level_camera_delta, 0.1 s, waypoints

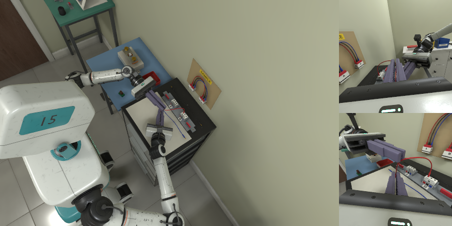R 43 1077 511, 6 33 94, 98 15 -12, 5. L 50 995 497, 70 11 -71, -71 0 -70, 6. Base. Camera 1128, 8 90 42, 100 -8 0

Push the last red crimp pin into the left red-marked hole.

R500500500500500500495 L500500500500500500512 B500500500
